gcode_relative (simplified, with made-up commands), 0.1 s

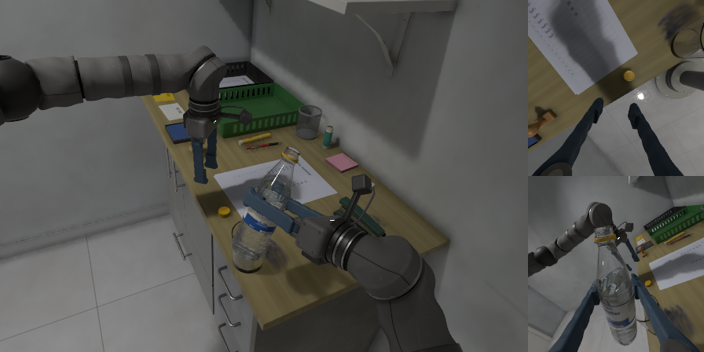R 544 88 217, 19 97 -16, 87 -24 -43, 52. L 640 332 108, 0 0 -100, -93 -37 0, 50. Camera 150 -162 619, 67 44 -60, 59 -80 8

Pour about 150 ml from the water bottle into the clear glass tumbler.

T1 G91 G1 X-13.1 Y9.5 Z-12.1 A1.1 B2.8 C0.0 S50.1
